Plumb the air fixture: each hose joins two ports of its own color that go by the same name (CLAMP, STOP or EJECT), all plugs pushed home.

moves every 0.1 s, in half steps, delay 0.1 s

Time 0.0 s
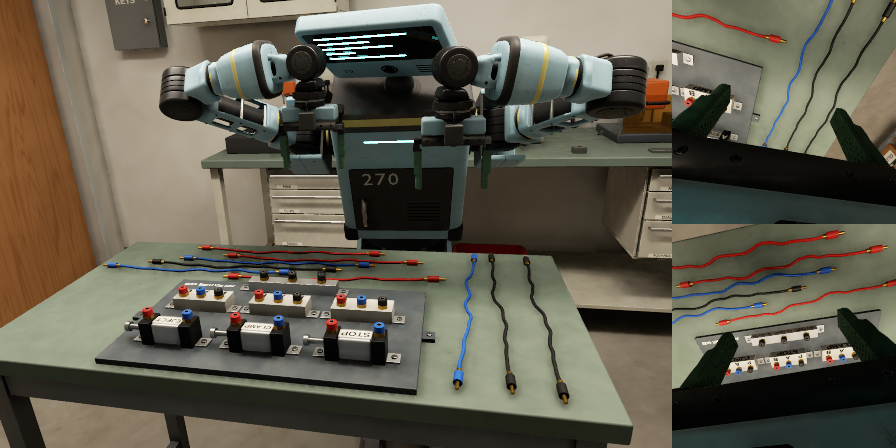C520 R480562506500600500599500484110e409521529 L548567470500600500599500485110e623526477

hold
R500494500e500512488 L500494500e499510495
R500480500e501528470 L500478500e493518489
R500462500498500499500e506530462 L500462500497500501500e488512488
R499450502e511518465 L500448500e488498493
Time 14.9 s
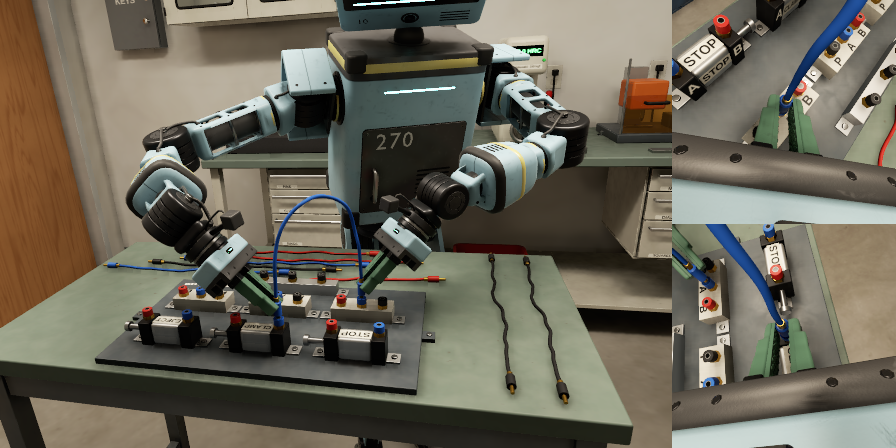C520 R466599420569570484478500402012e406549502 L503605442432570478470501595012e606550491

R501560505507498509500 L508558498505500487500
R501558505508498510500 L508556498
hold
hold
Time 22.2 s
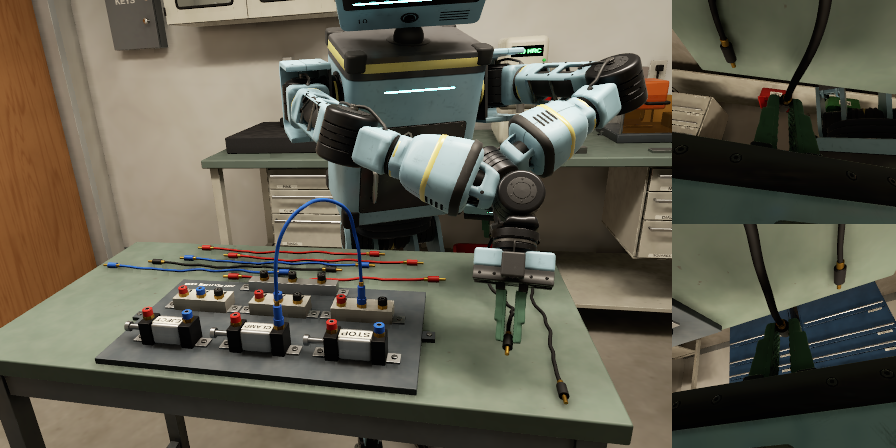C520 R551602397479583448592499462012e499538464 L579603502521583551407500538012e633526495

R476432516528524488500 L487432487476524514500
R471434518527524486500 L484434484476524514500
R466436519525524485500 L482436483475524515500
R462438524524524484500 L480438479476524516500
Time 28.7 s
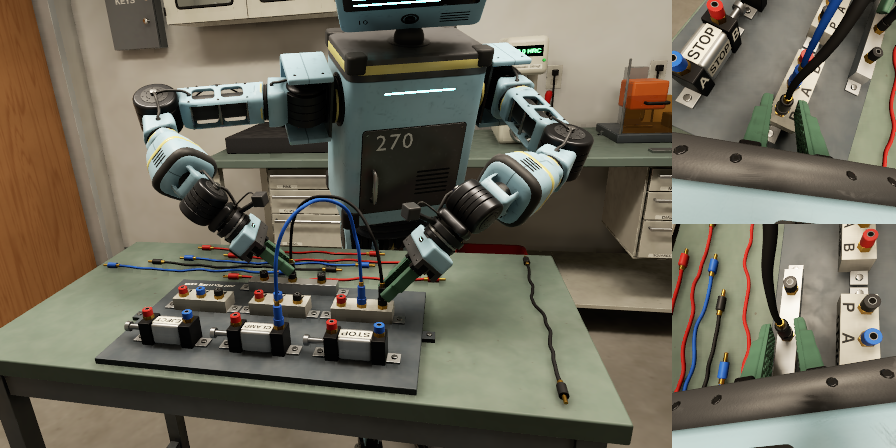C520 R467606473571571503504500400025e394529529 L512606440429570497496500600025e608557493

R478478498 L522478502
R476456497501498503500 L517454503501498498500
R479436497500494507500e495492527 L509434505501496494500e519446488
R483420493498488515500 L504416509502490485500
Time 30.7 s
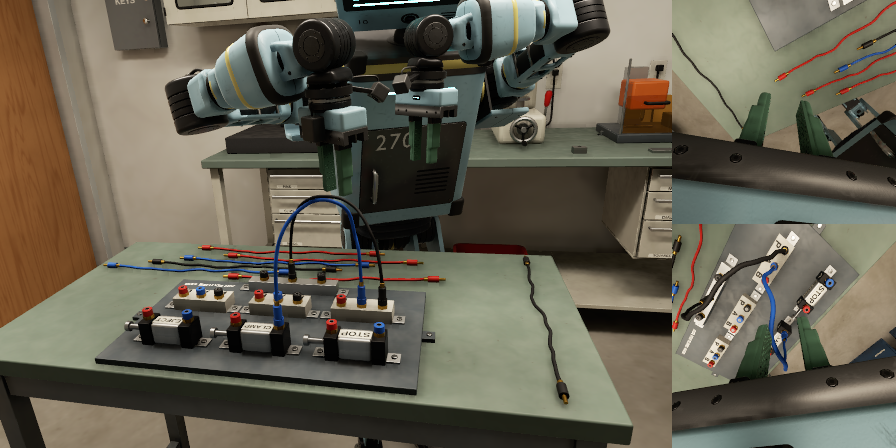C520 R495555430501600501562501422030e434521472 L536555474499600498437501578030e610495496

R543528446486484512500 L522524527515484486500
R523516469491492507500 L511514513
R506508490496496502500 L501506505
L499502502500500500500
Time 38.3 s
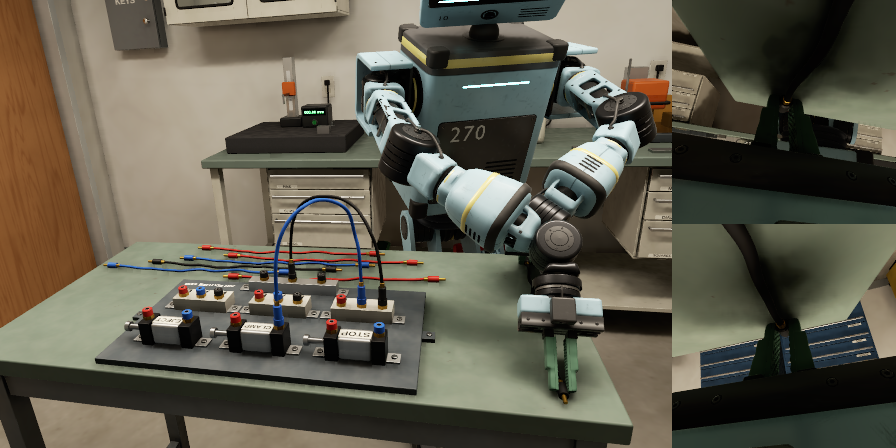C520 R568619388482570431597500475012e528551476 L598620498517571569403500524012e643545501

R507462516508506498500 L500492504492504502500e510474494
R512442523516512496500 L499486509484506504500e520460493
R515434530523518493500 L498486511475508506500
R518432532528520491500 L499484509472510509500
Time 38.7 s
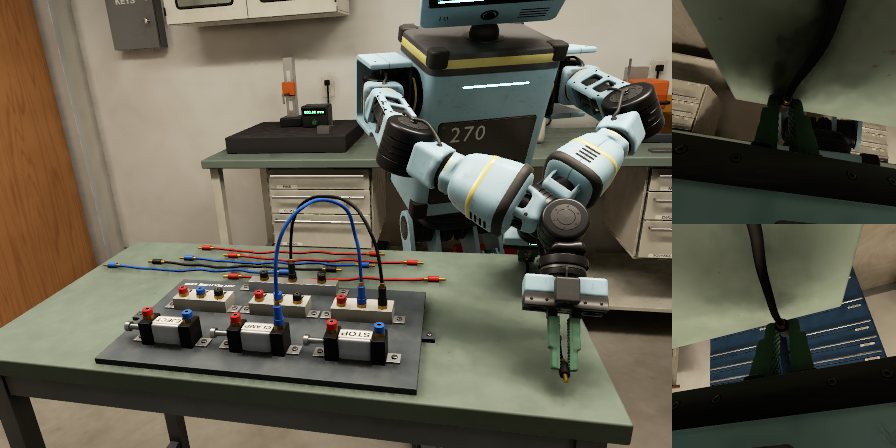C520 R569610392480576439595500469012e527546475 L598619499518577562404500527012e646541500

R517436533530520488500 L500484507473512510500
R517434533529522487500 L500484504473510510500
R516432535529522487500 L498484503472510512500
R519434539527520486500 L499484502472512512500
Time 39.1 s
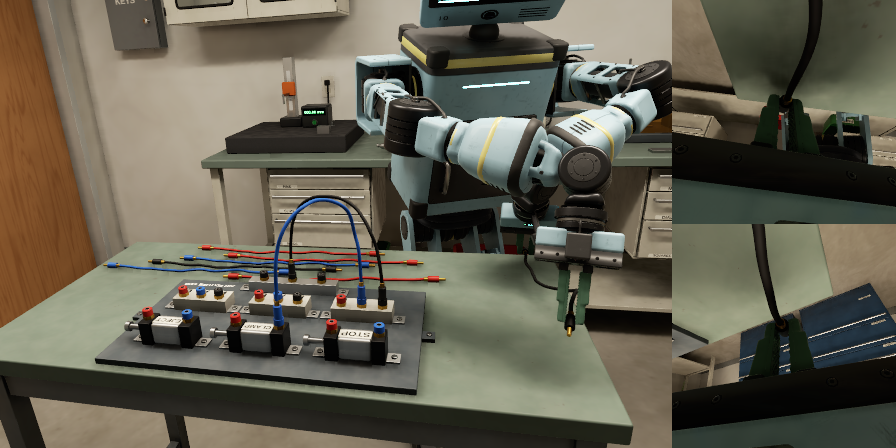C520 R573596399479589460589500454012e529538474 L598615500516589543406500535012e652530499

R519434539527520486500 L502484501472512512500
R517436538525522485500 L502484501472510512500
R518436536525522482500 L502484501471510513500
R521436535525522482500 L502484501473512514500
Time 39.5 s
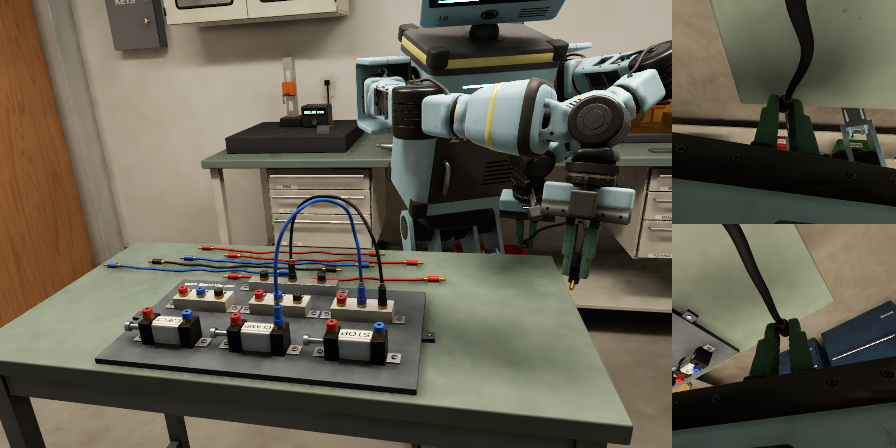C520 R577582407486597480580500440012e532531474 L598612501511597521410500543012e657521500

R523436537525520482500 L503482502475512515500
R523436537523520481500 L505482503475512515500
R523438537521522480500 L506482501475512515500e525462512
R523438537520522477500 L507482500475512515500
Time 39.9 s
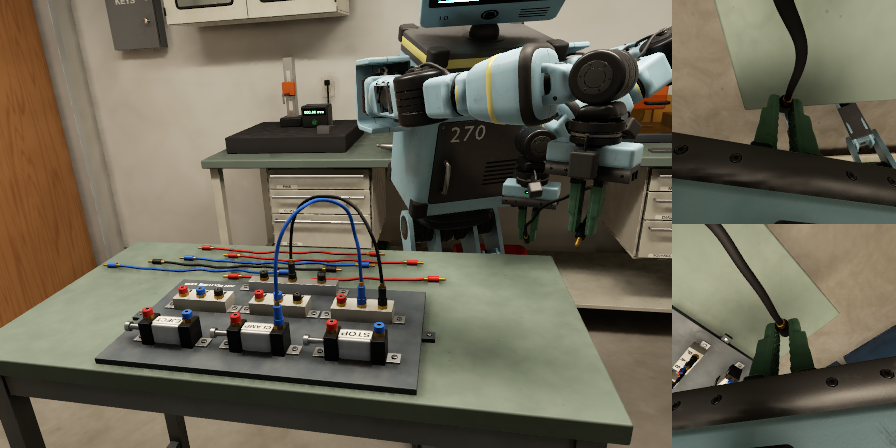C520 R582568415499600499570500429012e534525474 L599608501500600501414500551012e663514503

R523440539520522477500 L507482500475510515500
R526438539519522476500 L510482499475510515500
R531440539519520476500 L511482497475512518500
R531442539518520473500 L512480495477512519500
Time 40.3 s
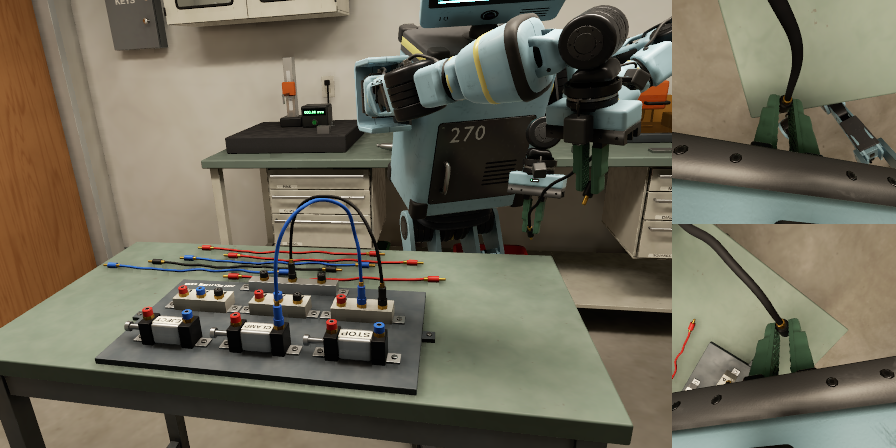C520 R588555424517598511557500418012e531521474 L600604501488598483419500558012e670508506

R534446541518522473500 L516478493477512519500
R533452538514520476500 L517480491478510517500
R529462533512516479500 L517484491482508515500e553510524
R522474522509512484500 L513488494487506511500e535506519
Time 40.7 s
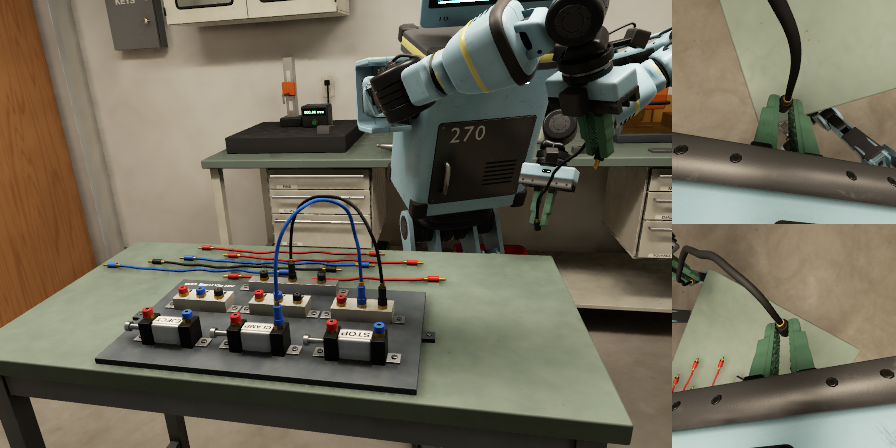C520 R595544432537591518544500410012e525521474 L604600500473591469424500564012e682509510

R510488511
hold
hold
hold
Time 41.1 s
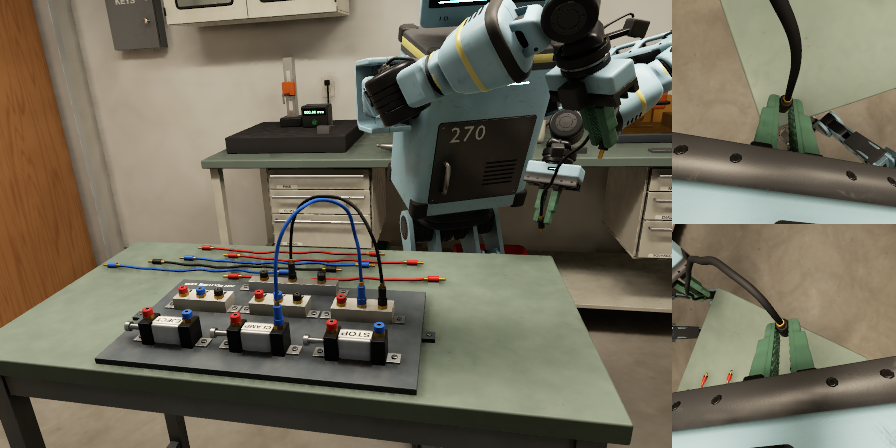C520 R597541434542589519541500409012e523522473 L605599499469589465425500566012e687509513

hold
B500498499
B499496498
R498500499 B499493496
B499490495
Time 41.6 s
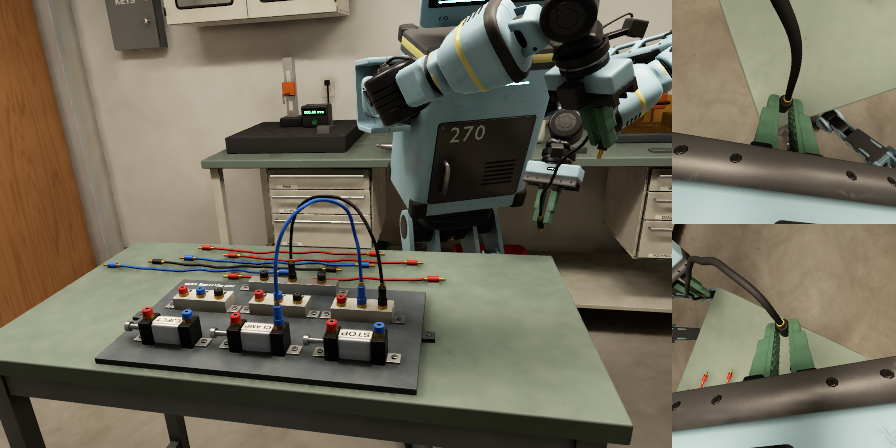C520 R596541434542589519541500409012e522522474 L604599499469589465425500566012e686509512

B498487493
B498485492
B497482490
B497479488
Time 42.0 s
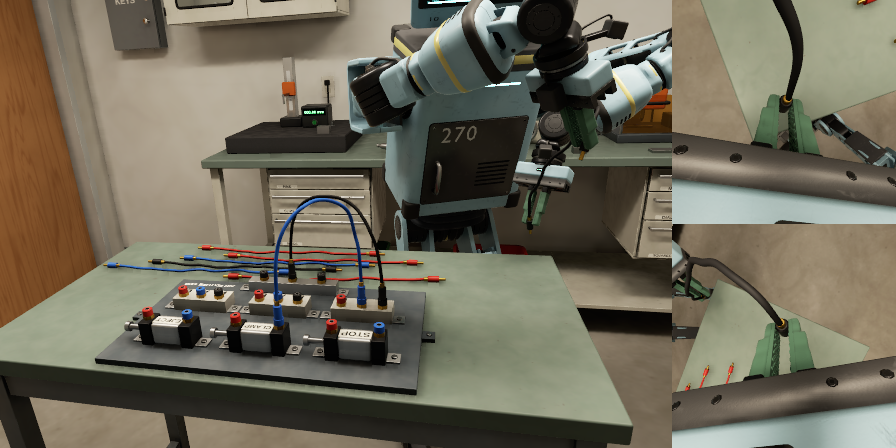C520 R588541434542589518539500408012e515522474 L597599498469589466426500568012e680509510

B496476487
B496473486
B496471484
B495470483
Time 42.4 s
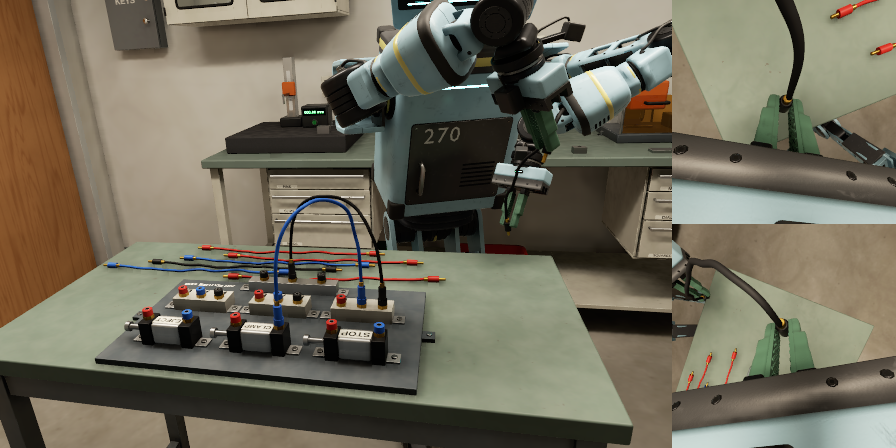C520 R572541433543589517536500407012e501522477 L584599497467589467429500570012e667509506

B495468482
B495466481
B494464481
B494463480
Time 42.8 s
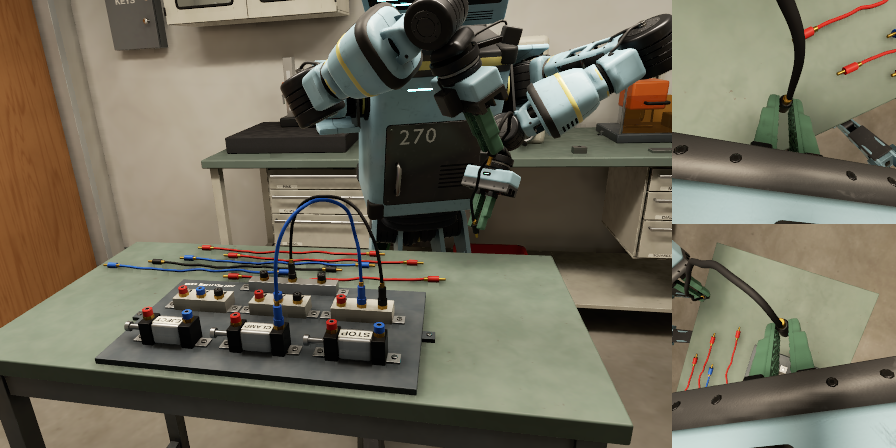C520 R550541433544589514530500405012e481522481 L565599497466589469433500574012e649509501

B494462479
B494462479
B493461479
B493460478
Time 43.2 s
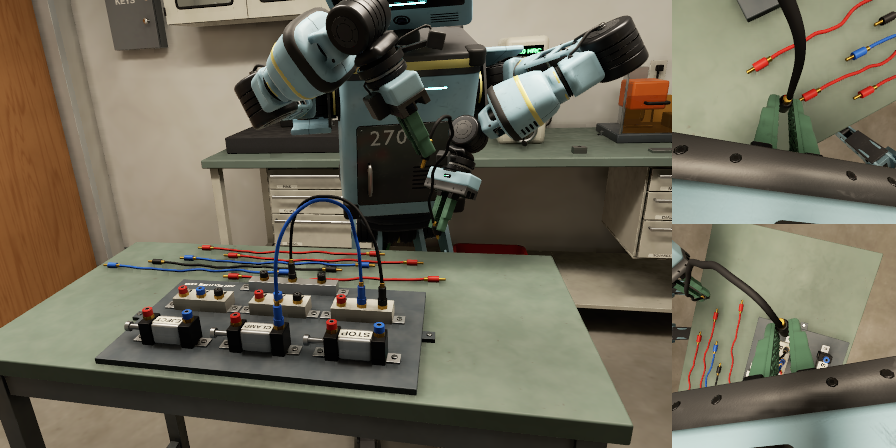C520 R525541435545589512524500403012e459522486 L544599497464589471438500578012e627509496

B494460478
B494461478
B494461478
B494461479
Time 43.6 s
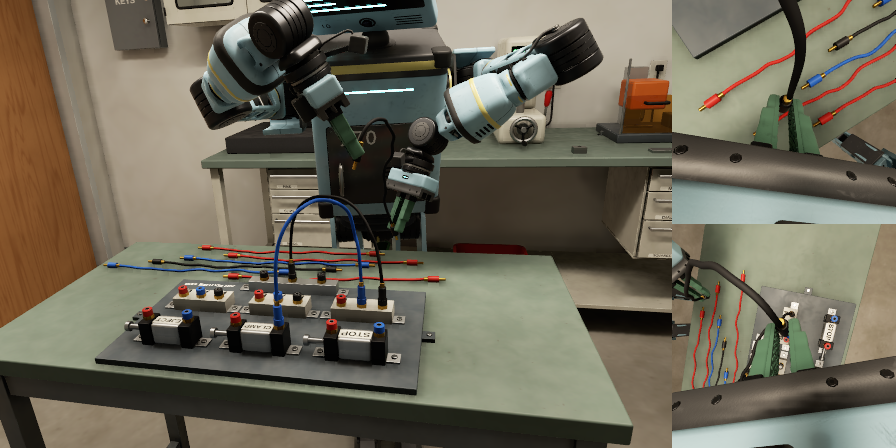C520 R498541438545589509518500402012e436522494 L521599499462589474443500582012e604509493

B494462480
B494464480
B494465480
B494466481
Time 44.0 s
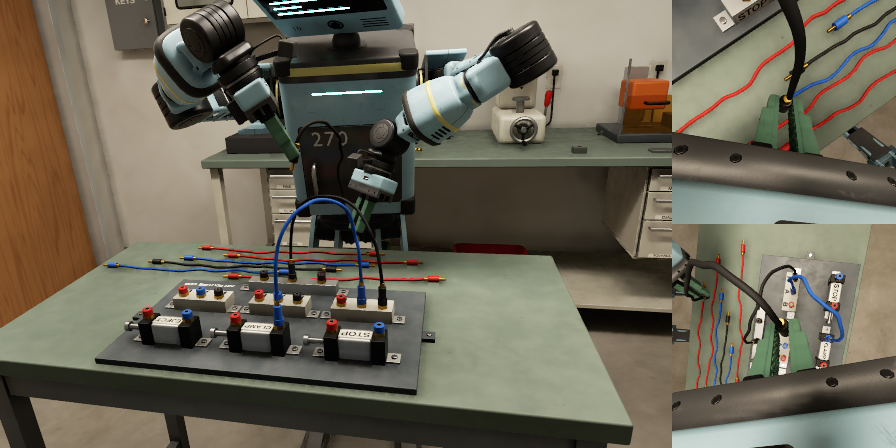C520 R473541443546589506512500401012e414522503 L499599503461589476448500586012e582509491

B495468482
B496470483
B496472485
B496474486
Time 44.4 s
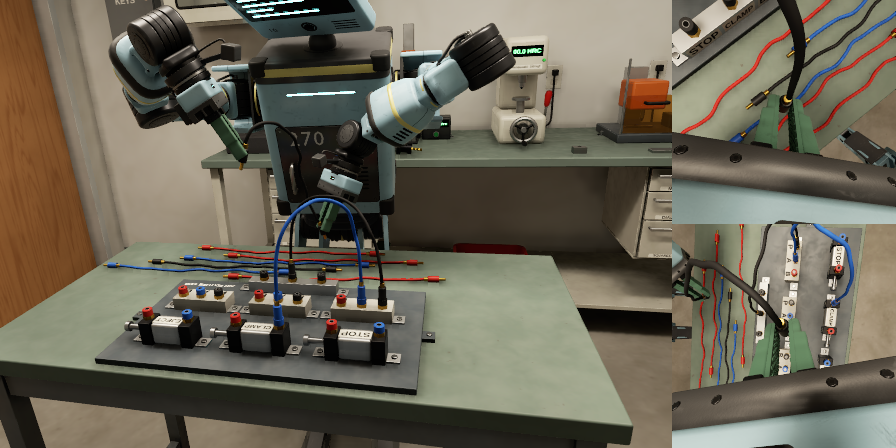C520 R451541449546589503506500400012e396522512 L481599507459589478453500588012e563509491

B496476487
B497479488
B497482490
B498485492
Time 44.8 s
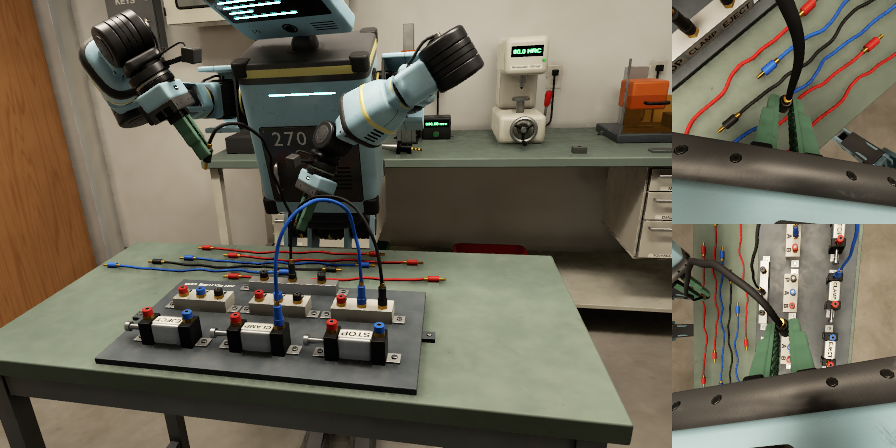C520 R435541454546589501502500400012e383522519 L468599511459589480457500590012e549509491

B498488494
B499490495
B499493496
hold
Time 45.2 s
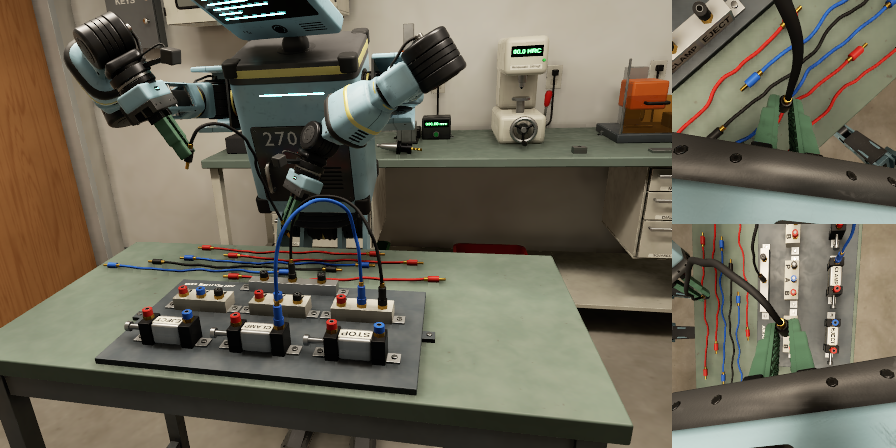C520 R427541457546589500500500400012e375522523 L460599513458589481459500591012e541509491

hold
hold
hold
hold
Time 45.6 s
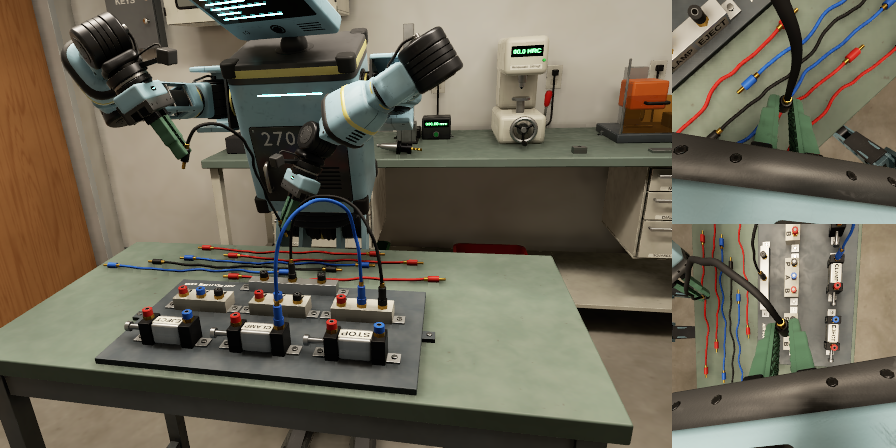C520 R427541457546589500500500400012e375522523 L460599513458589481459500591012e541509492

hold
hold
hold
hold
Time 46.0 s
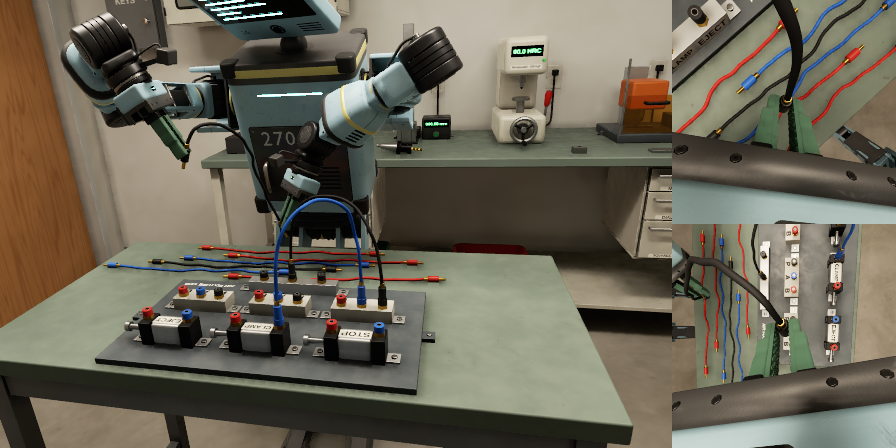C520 R426541457546589500500500400012e375522523 L460599513458589481459500591012e541509492

R519488507499508490500 L506492490497504510500
R542478511498514480500 L512484479492508518500
R564480514499518474500 L523476465490510524500e607536514
R576490512498520471500 L530472453490512529500e633552530
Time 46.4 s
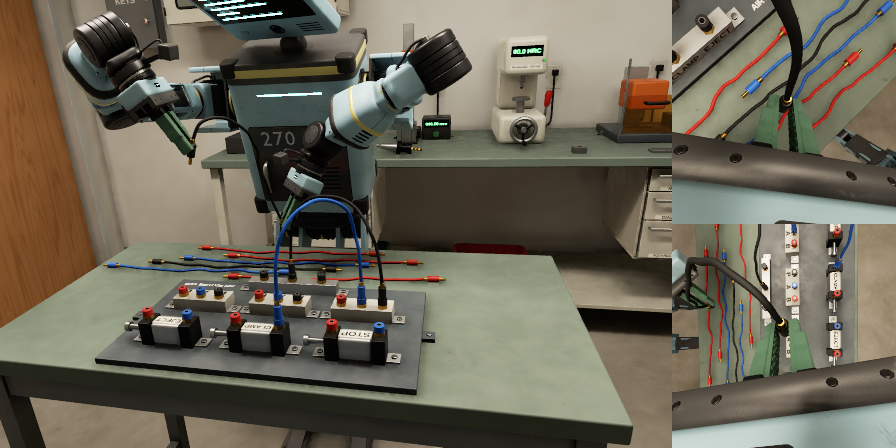C520 R430539458552585497495500400012e373523524 L461597511452585480461500592012e547511492

R585518506498520471500 L539474434491510527500e640554545
R584544499496518475500 L542476425491508523500e624546554
R575568491497512485500 L540482424494506515500e588518547
R563580484498506492500 L535488428496504507500e548492533
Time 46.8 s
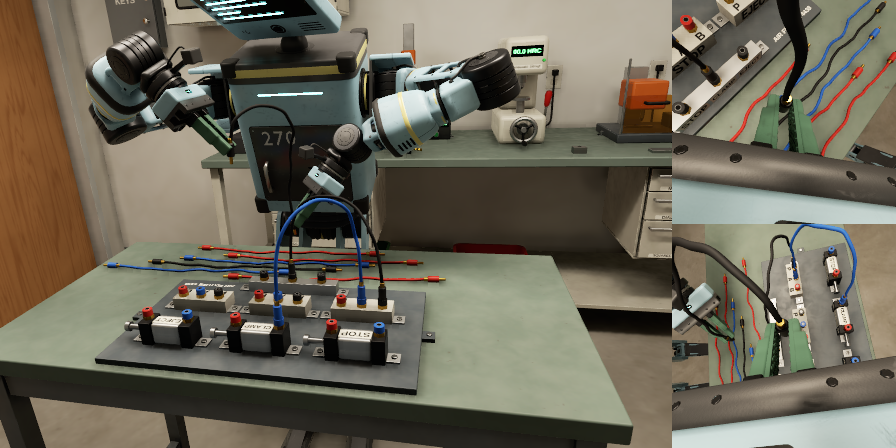C520 R448543460567573487481500402012e371533525 L469592498435573479468500595012e575521501

R552588479 L532490430e532486524
R544594477 L530494437e522494518
R539596474 L530500441500500500500e520502514
R536596475 L526502444e513508510
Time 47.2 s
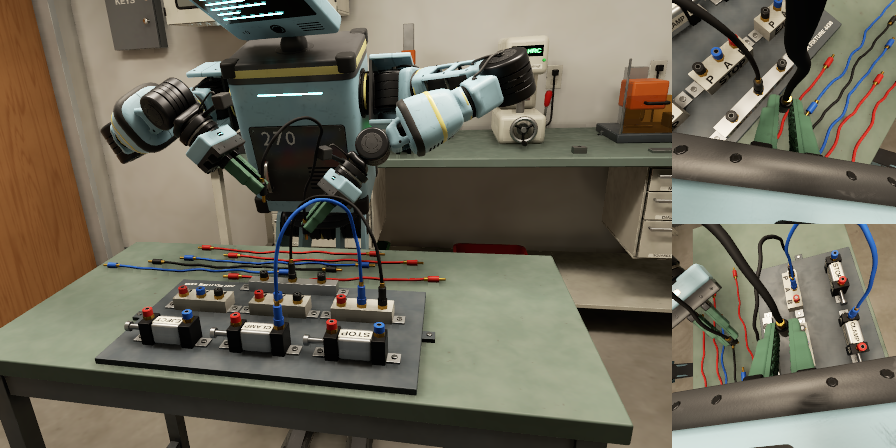C520 R460561455569571485478500402012e378543523 L477590483433571479470500595012e584520507

R533596475 L524504447e509512508
R531594474 L521506452e509514505
R528586480 L518514462
R524566484500502500500 L513514473
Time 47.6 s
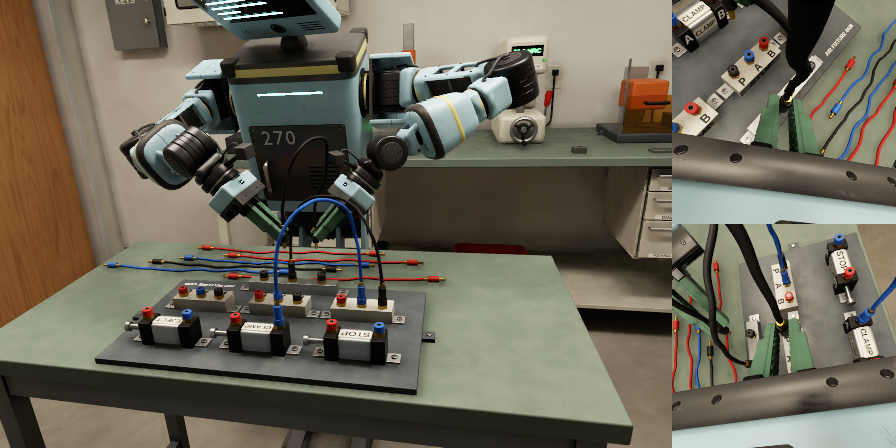C520 R467582450569571485479500402012e387552522 L482590472432571479470500595012e586522509

R513532489 L508506486
hold
hold
R499500502
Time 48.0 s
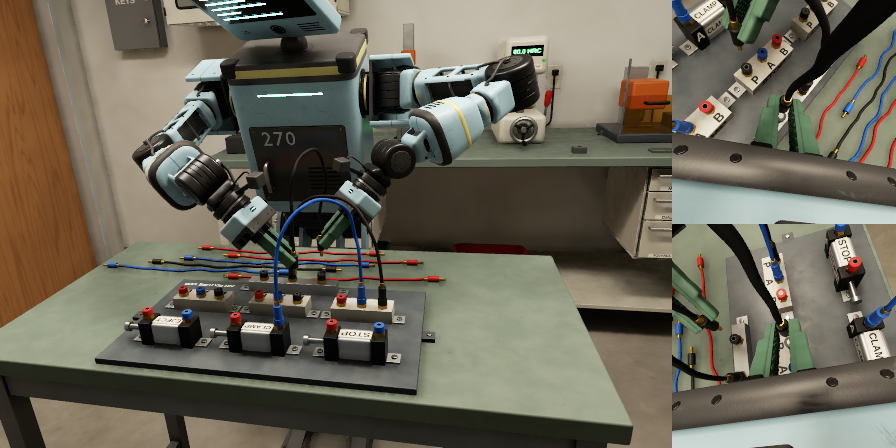C520 R471591447569571484478500402012e392556521 L484592468433571479470500595012e586523509

hold
hold
hold
R502498501
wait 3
R499522502 L497520505
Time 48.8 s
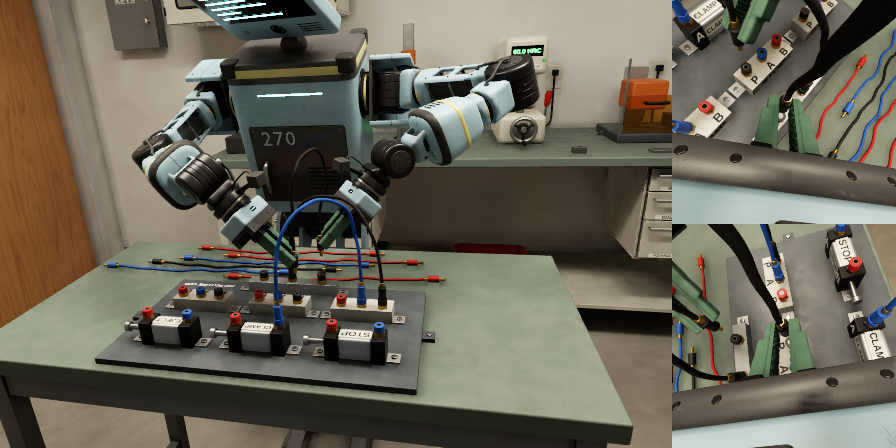C520 R471591448569571484478500403012e392556522 L484592468433571479470500595012e586523509

R498542503 L495538509
R498548503 L497544505
R498534499 L499534502
R500524500 L499524502
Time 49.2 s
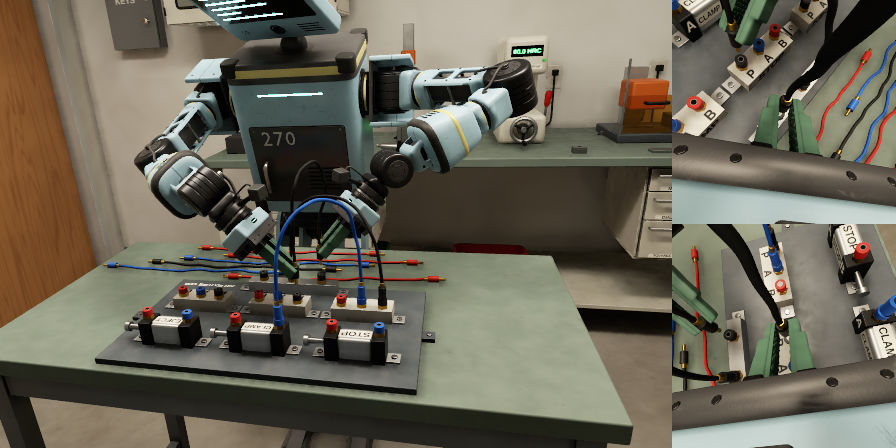C520 R470598448569571485478500402012e393559523 L484599469433571479470500595012e585526507

R501516503 L500516500
R499514502 L500512500
R498516499 L500514500
R500516500 L502516501
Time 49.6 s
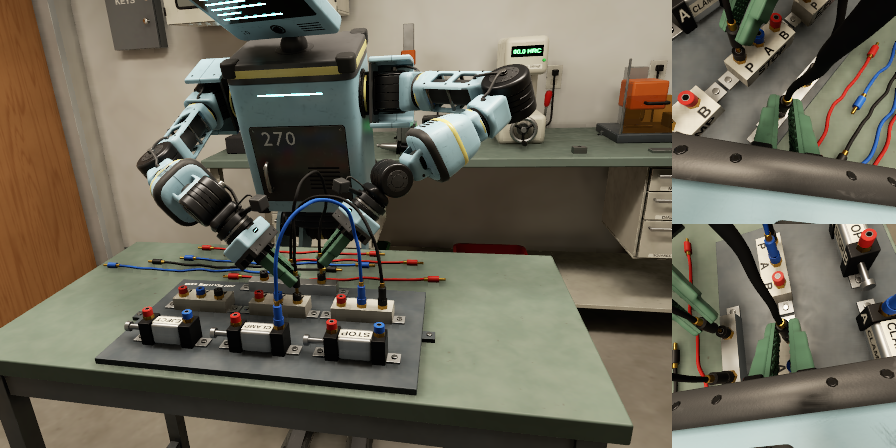C520 R470602448569571484478500402012e393561523 L483603470433571479470500595012e584529507

R499518502 L502518501e495504497
R497518501 L502516501
L502514501
hold
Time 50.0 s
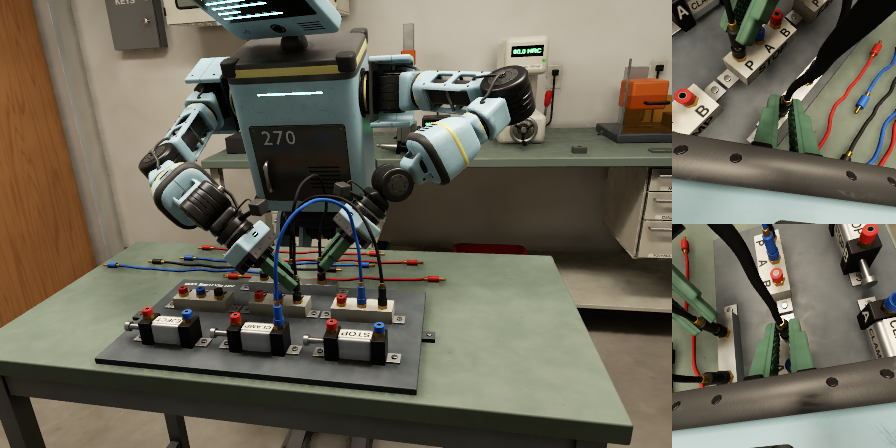C520 R470603448570570484478500402012e394562524 L484605470432570478470501595012e584529506

hold
R497526501501500505500 L502524501503500495500
R496540500502500508500 L503536502504500493500
R492552498505500512500 L505546503505500491500
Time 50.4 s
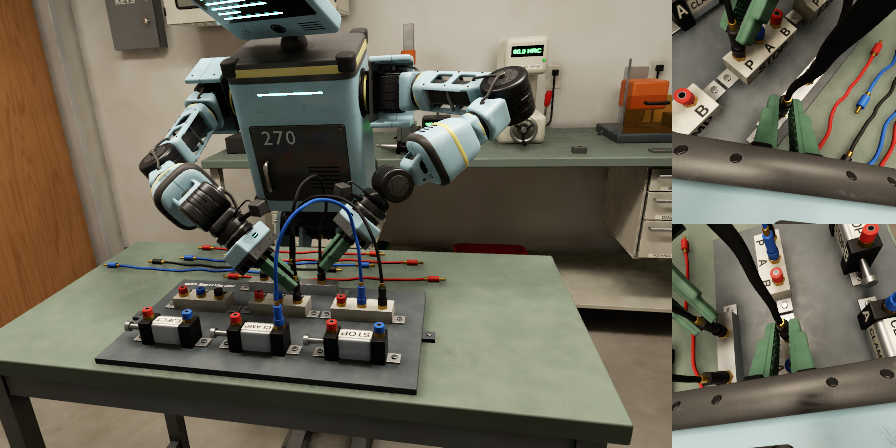C520 R470604448570570484478499402012e394562524 L483605470432570478470501595012e584530506

R489560498506500513500 L505554503509498489500
R489554498 L505548503
hold
hold
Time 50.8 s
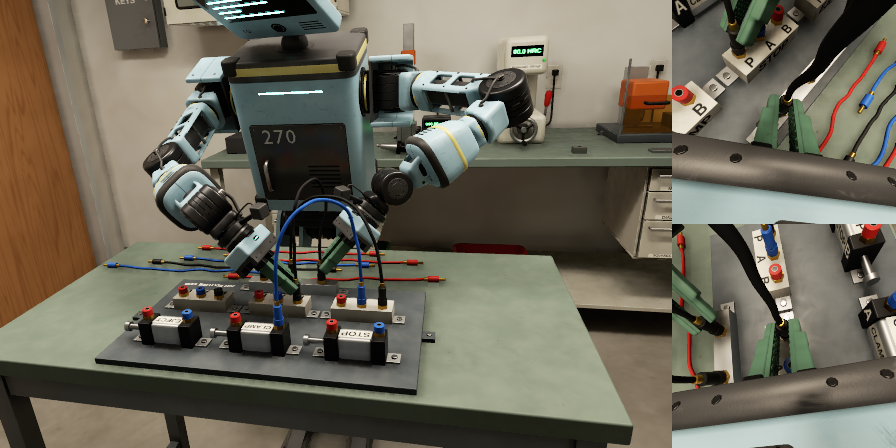C520 R470605448569570483478499402012e396562524 L483607470432570477469501595012e583531506

hold
R494534499507500509500 L503530502506502490500
R498516499506500506500 L502514501506502494500
R500504500504500505500 L502502501505502496500e498488496
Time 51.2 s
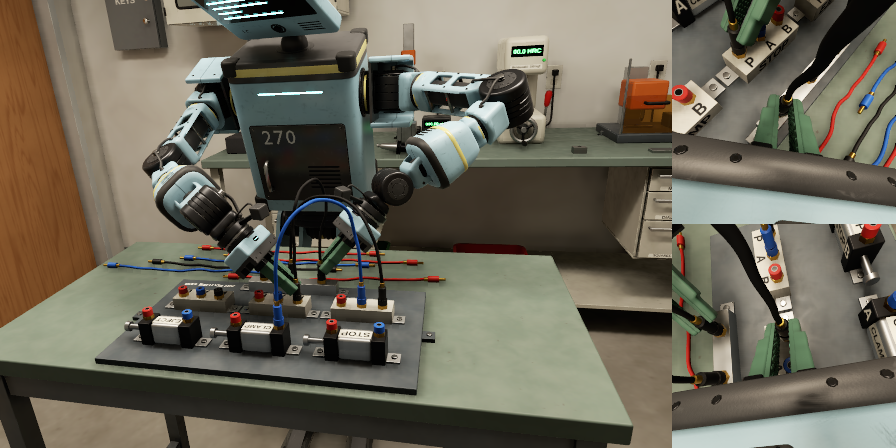C520 R470605448569570483478499402012e395563524 L483607470432570477469501595012e583532506

R500496500501500503513 L500494500502502497513e497484498
R500494500 L500494500501500498500e497488498
R500492500 L502494501
R488494505 L512494507
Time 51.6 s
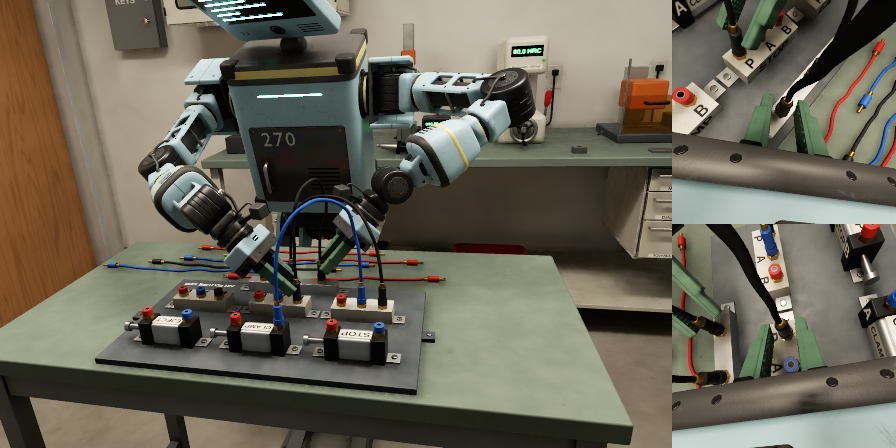C520 R470604448569570484478499402025e394563524 L483605469432570478470500595025e584530506

R476478505 L519476507
R460468513502500504500 L516462509502502497500
R451466524503500506500 L508454510502504492500
R440468534506500517500 L506454510504506481500
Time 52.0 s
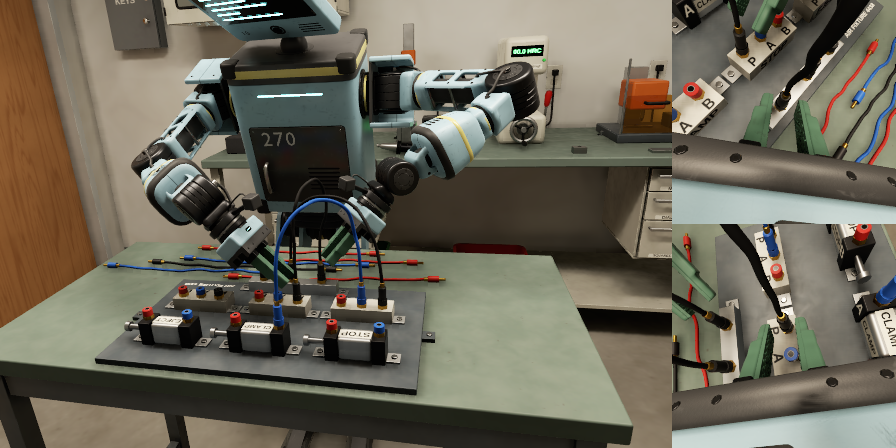C520 R466600450568572484478500402025e388561524 L487601471433571479470500595025e587527509

R438476542509498528500 L507464516508510470500e480450491
R439482548509498533500 L509472519510512467500
R441488553508500535505 L513482521509512466505
R440498558509500536500 L515492525508512463500
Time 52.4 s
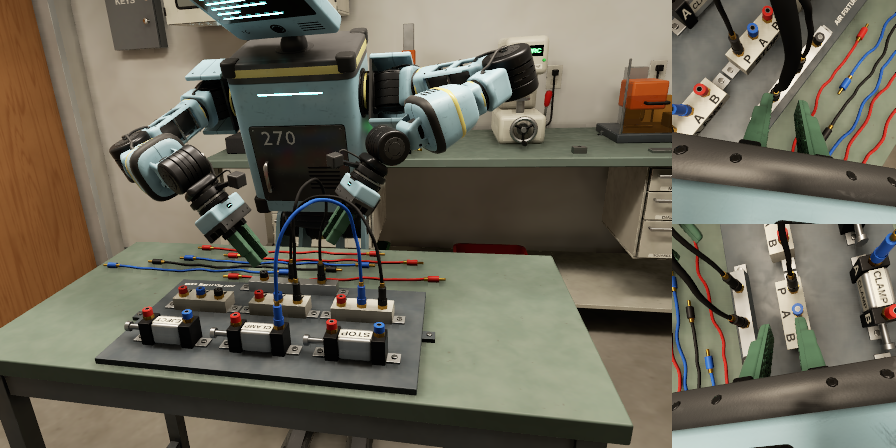C520 R453593458554583487478500402025e377553526 L488591474446583487477500597025e584517508

R442494559509498536500 L514492524507512465500
R442498559509498536500 L515498523507512465500
R444502560509500536500 L516504524505512464500
R446506561509500536500 L517508526504512465500e453468482
